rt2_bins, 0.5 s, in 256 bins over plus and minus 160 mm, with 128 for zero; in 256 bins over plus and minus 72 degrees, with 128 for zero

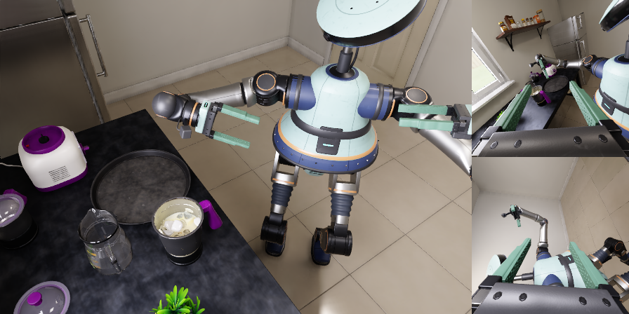R 371 -231 370, -2 97 -25, 0 -25 -97, 80. L 363 116 477, -13 -98 -17, -95 17 -26, 80. Camera 1047 -122 956, -69 -15 -70, -21 98 0

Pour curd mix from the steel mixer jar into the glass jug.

0 163 40 72 68 91 91 0 128 128 128 128 128 128 0
